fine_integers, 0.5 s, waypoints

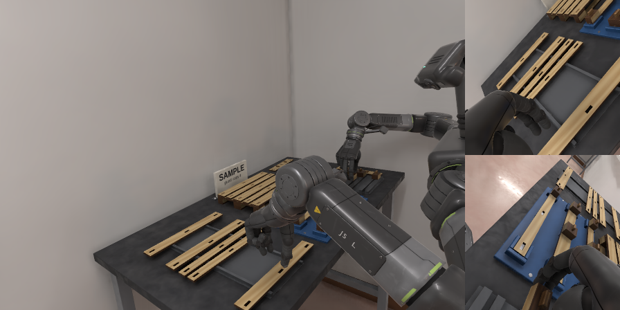R 430 -224 68, 0 0 -100, 0 100 0, 31, tips 15 23 124, 24 68 126, 7 68 126, -10 43 56, -22 42 51. L 335 452 129, 0 0 -100, -96 29 0, 41, tips 15 -19 125, 24 -75 126, 6 -75 126, -10 -40 66, -21 -39 60. Base. Camera 14 907 502, 65 -71 -27, -75 -66 -8
43006,-22375,6774,-31,31396,-54,3060,1506,2279,12422,2364,6834,12565,653,6843,12551,-1012,4275,5585,-2183,4154,5067,33542,45201,12864,-18732,25211,-14,4105,1483,-1877,12462,2407,-7466,12559,631,-7498,12571,-961,-3987,6639,-2099,-3867,5989,0,0,0

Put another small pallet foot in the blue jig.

40313,-9972,6756,-33,31430,61,1616,1678,4392,11872,2289,5773,12341,566,5793,12236,-1017,4334,5552,-2142,4153,5057,33549,45203,12877,-18740,25222,-27,4135,1493,-1860,12463,2401,-7506,12555,628,-7534,12567,-971,-3991,6601,-2074,-3860,5994,-12,-4,0
